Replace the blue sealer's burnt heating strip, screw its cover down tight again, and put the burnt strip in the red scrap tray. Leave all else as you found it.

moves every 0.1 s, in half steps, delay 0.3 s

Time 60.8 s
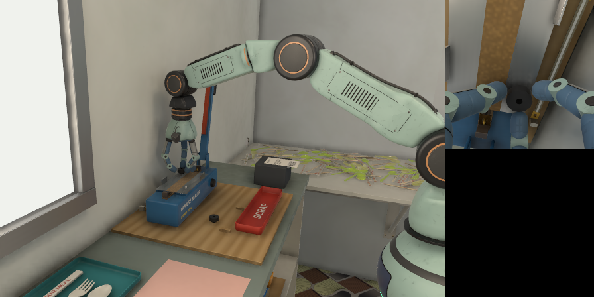C516 R474591514499600500423499564029t500478646i520511646m480511647e549507473

hold
R500500500500504500500
R500500500
hold
Rt500504500i496498500m504498500
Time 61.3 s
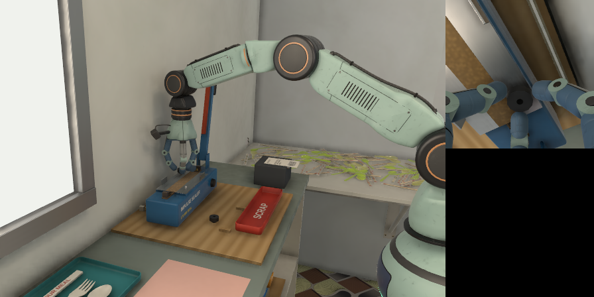C516 R474591514500600500477500597029t500478646i520511646m480511647e548507473

R500500500500496500500
R500500500500484500500i496498500m504498500
R500500500500444500500t500504501i496498500m501500500
R500500500500404500500t500502499i496498498m505498498
R500500500500384498500t500506497i491494495m511495495
R500502500500380498500t500510494i486491491m517492491
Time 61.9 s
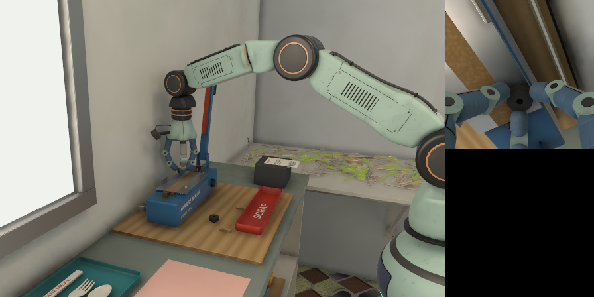C516 R474591514500600500473500596023t500481646i517510647m482510647e548507473

R500500500500378498500t500511495i486491492
R500500500502378500500
R500500500502382500500i487492493
R500500500500382498500
R498500500500380498500
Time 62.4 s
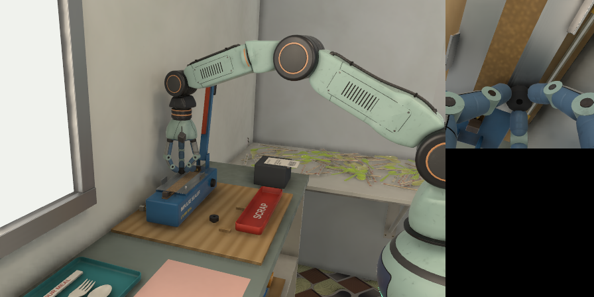C516 R474591514500600500404500528020t500482646i515509646m484509646e548507473

R498500500502380498500
R500500500502378498500
R500502500500380498500
R500502500500380500500
R500500500500388500500
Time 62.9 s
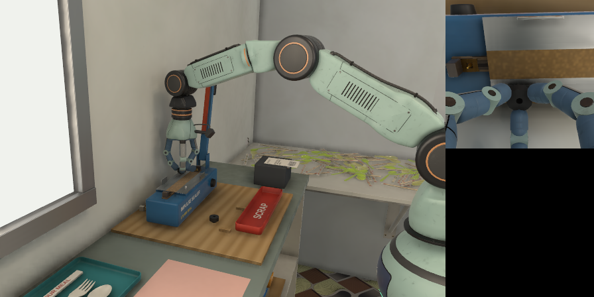C516 R474591514500600500433500426019t500482646i516508646m484509646e548507473

R498500500500430500500
R498502500500474500500
hold
hold
R500500498500504500500t500508496i490494495m510494495
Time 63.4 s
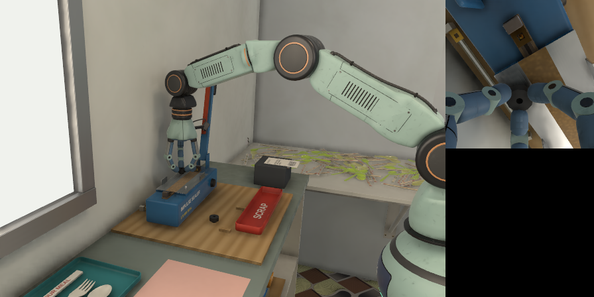C516 R474591514499600500523500403020t500482646i516508646m484509646e549507473

R500500498500516500500t500503499i496498499m504498499
R500500500500556500500t500499500i501501500m499501500
R500500500500596500500t500497500i502502500m497501500
R500500500500616500500
R500500500500618502500
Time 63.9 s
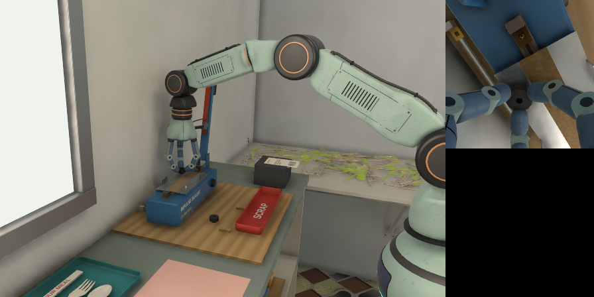C516 R474591514499600500520500402020t500481646i516508646m484509646e549507473

R500500500500618502500
R500500500498620502500i501501500m499501500
R500500500498620502500
R500500500500620502500t500499500i501501500
R500500500500620502500
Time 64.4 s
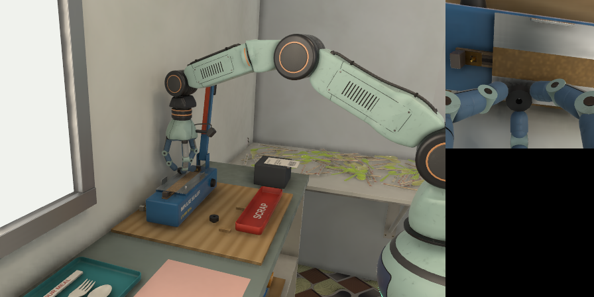C516 R474591514500600500427500431026t500478646i518510646m482510646e549507473

R500500500498622502500i501501500
R500500502498620502500
R500500502498618500500
R500500500498618500500
R500500498500610502500
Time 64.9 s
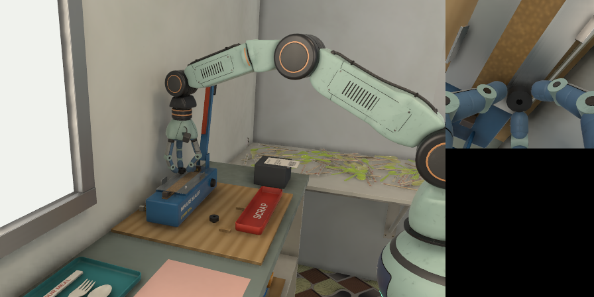C516 R474591514499600500407499536028t500478646i519511646m481511646e549507473

R500500498500570502500
R500500500500526500500
R500500502500504500500
hold
Rt500504500i496498500m504498500
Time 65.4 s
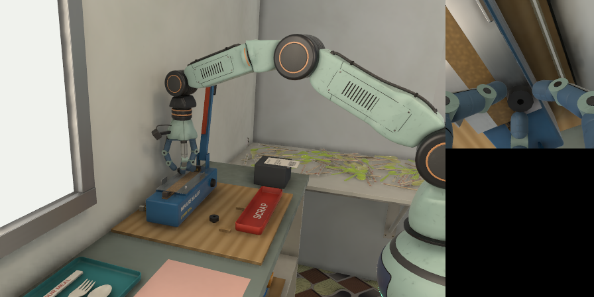C516 R474591514499600500476500597029t500477646i520511646m481511646e549507473

R500500500500496500500
R500500500500484500500
R500500500500444500500t500499500m499501500
R500500500500404498500t500503499i495497498m506497498
R498500500502384498500t500508497i490494495m511494495
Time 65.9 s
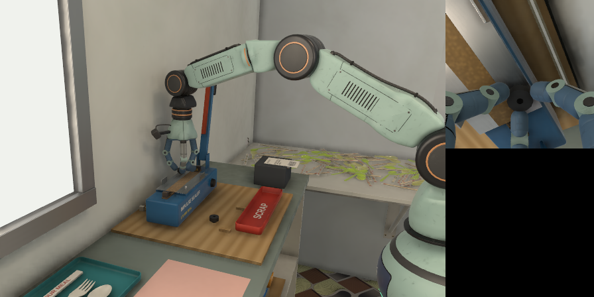C516 R474591514499600500475500597024t500480646i518510646m483510647e549507473

R498500498502380498500t500512495i486491492m515491492
R500500498500380498500m514493492
R500500500500380498500
R500500500500378498500i489492494
R500500500500378500500m514494493
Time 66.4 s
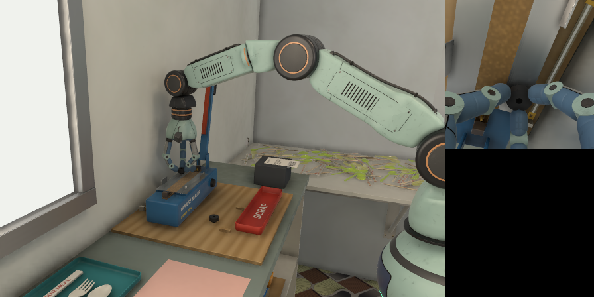C516 R474591514500600500408500539020t500482646i515510645m484508646e549507473

R500502500500378500500
R500502500502378498500
R500502500502380498500
R500500500500380498500
R500500500500382498500
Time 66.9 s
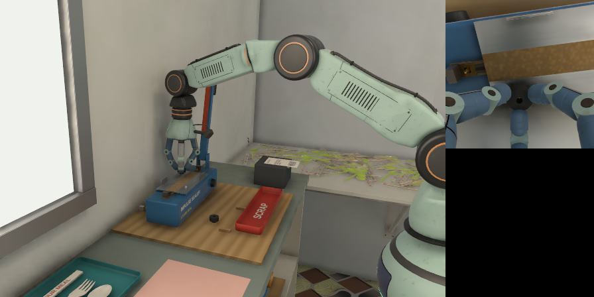C516 R474591514499600500425499434019t500482646i515509645m485508646e549507473

R500502500502388500500
R500502500502430500500
R500502500500472500500
hold
hold
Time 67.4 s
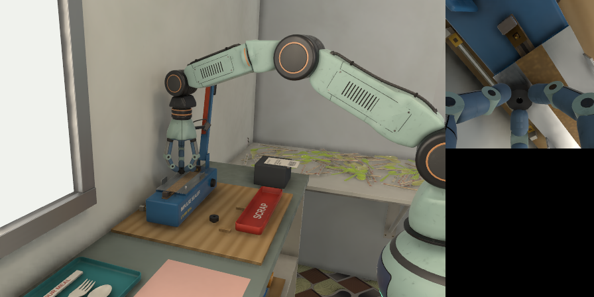C516 R474591514499600500520500402019t500482646i515509646m485509646e549507473

R500500500500506500500t500508496i491494495m510495495
R500500500500518500500t500503499i497498499m503498499
R500500500500556500500t500499500i501501500m499500500
R500500500500596500500t500497500i502502500m498501500
R500500500500616502500t500498500
